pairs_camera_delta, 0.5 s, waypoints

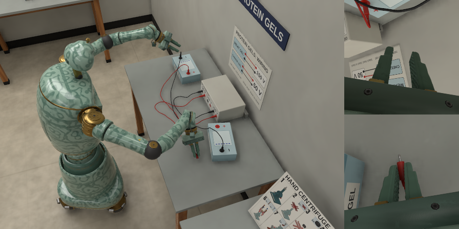R 131 216 1715, 23 96 19, -95 26 -19, 10. L 36 -427 2034, 83 39 40, 31 -92 26, 27. Base. Camera 1495, -1 -65 -76

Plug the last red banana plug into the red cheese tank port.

R: position x=+3 y=-110 z=-124 rotation rx=+11.4 ry=+4.1 rz=-19.7 grip=-10 | L: position x=+0 y=+0 z=+0 rotation rx=-0.1 ry=+0.0 rz=-0.1 | base forward=+0 left=+0 turn_left=+0.0
